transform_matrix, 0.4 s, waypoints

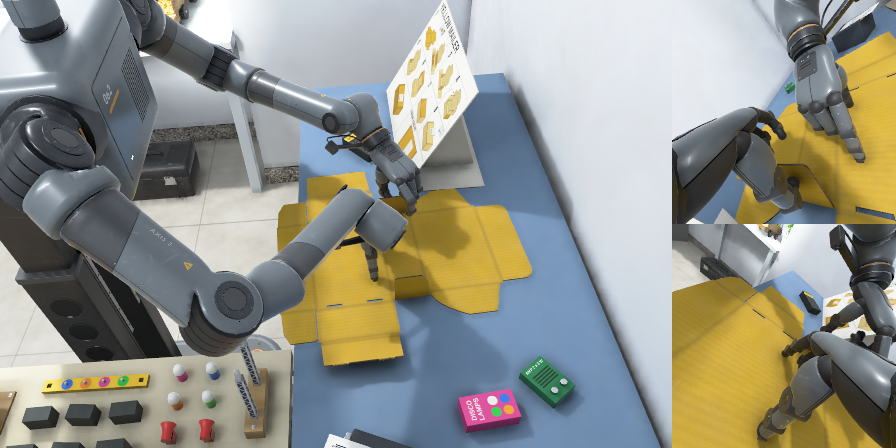R 503 -12 15, 0 1 -100, 3 100 1, 69, tips 17 -12 122, 29 103 124, 6 44 75, -13 40 67. L 576 75 60, 15 -21 -96, -56 78 -26, 38, tips 17 -9 114, 27 -83 116, 6 -44 75, -13 -40 67. Base. Camera 456 -792 932, -2 69 -72, 100 -5 -8
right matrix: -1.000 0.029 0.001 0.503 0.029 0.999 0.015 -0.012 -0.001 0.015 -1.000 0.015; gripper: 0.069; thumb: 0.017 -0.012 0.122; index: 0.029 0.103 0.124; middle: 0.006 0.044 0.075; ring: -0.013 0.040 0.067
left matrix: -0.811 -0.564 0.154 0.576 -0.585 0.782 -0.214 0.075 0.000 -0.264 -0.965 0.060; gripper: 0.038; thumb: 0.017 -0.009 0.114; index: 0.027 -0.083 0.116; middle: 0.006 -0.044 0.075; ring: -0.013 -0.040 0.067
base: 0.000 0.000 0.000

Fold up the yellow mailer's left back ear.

right matrix: -0.999 0.032 -0.004 0.502 0.032 0.999 0.000 -0.015 0.004 -0.001 -1.000 -0.002; gripper: 0.054; thumb: 0.018 0.008 0.126; index: 0.027 0.088 0.127; ring: -0.013 0.041 0.067
left matrix: -0.796 -0.585 0.160 0.581 -0.606 0.767 -0.210 0.042 0.000 -0.264 -0.965 0.034; gripper: 0.037; thumb: 0.018 -0.010 0.115; ring: -0.013 -0.040 0.066
